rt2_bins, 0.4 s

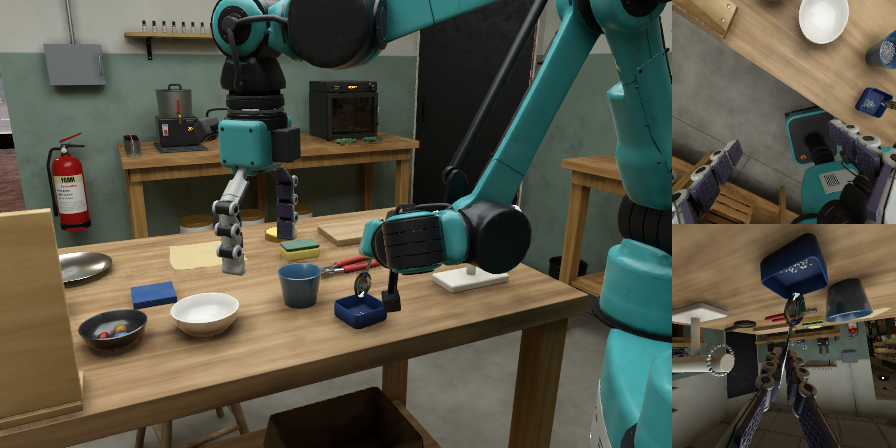R 464 -92 1006, 43 -83 -35, 90 34 28, 6. L 525 179 1078, 0 0 -100, 0 -100 0, 116. Camera 236 688 1295, 34 -89 -29, -93 -36 0

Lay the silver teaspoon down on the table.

0 130 109 137 179 130 103 241 128 128 128 128 128 128 0
